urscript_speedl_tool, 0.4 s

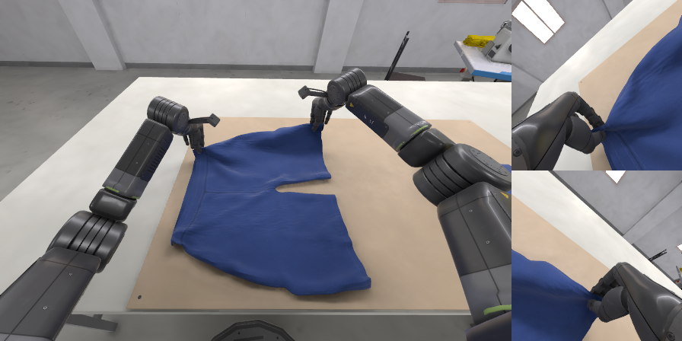R 221 389 612, 0 100 6, 1 -6 100, 0, tips 16 32 124, 22 47 125, 4 47 126, -13 47 122, -27 49 109. L -189 429 528, 0 100 6, 0 6 -100, 2, tips 14 -30 124, 21 -47 124, 8 -46 125, -12 -47 122, -28 -49 109. Base. Head -6 38. Camera 481, 1 72 69, 100 -1 0

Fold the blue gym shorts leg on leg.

speedl(in_tool([0.001, -0.055, -0.109, -0.06, 0.00, 0.00]), a=5) # right
rq_move(255) # right
set_thumb([0.000, 0.000, 0.000]) # right
set_index([0.000, 0.000, 0.000]) # right
set_middle([0.000, 0.000, 0.000]) # right
set_ring([0.000, 0.000, 0.000]) # right
set_little([0.000, 0.000, 0.000]) # right
speedl(in_tool([0.001, 0.019, -0.044, 0.05, 0.00, 0.00]), a=5) # left
rq_move(255) # left
set_thumb([0.000, 0.000, 0.000]) # left
set_index([0.000, 0.000, 0.000]) # left
set_middle([0.000, 0.000, 0.000]) # left
set_ring([0.000, 0.000, 0.000]) # left
set_little([0.000, 0.000, 0.000]) # left
set_base([0.000, 0.000, 0.000])
set_head([0.00, 0.00])
